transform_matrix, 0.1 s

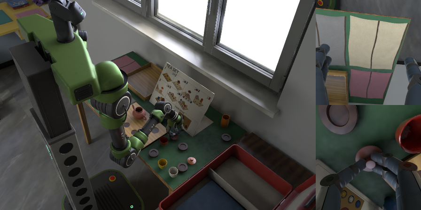R 490 -133 39, 1 -1 -100, -87 50 -1, 7, tips 0 -11 145, 12 13 146, -12 13 147. L 267 622 224, 0 0 -100, -9 100 0, 126, tips 0 75 145, 12 -74 147, -12 -74 147. Base. Camera -243 -979 1338, 42 59 -69, 81 -58 0
right matrix: -0.495 -0.869 0.006 0.490 -0.869 0.495 -0.006 -0.133 0.002 -0.008 -1.000 0.039; gripper: 0.007; thumb: 0.000 -0.011 0.145; index: 0.012 0.013 0.146; middle: -0.012 0.013 0.147
left matrix: -0.996 -0.086 -0.001 0.267 -0.086 0.996 -0.002 0.622 0.001 -0.002 -1.000 0.224; gripper: 0.126; thumb: 0.000 0.075 0.145; index: 0.012 -0.074 0.147; middle: -0.012 -0.074 0.147
base: 0.000 0.000 0.000

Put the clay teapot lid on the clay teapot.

right matrix: -0.495 -0.869 0.003 0.489 -0.869 0.495 0.005 -0.131 -0.006 0.000 -1.000 0.086; gripper: 0.000; thumb: 0.000 -0.002 0.141; index: 0.012 0.005 0.144; middle: -0.012 0.005 0.144
left matrix: -0.996 -0.086 0.001 0.267 -0.086 0.996 -0.001 0.622 0.000 -0.001 -1.000 0.224
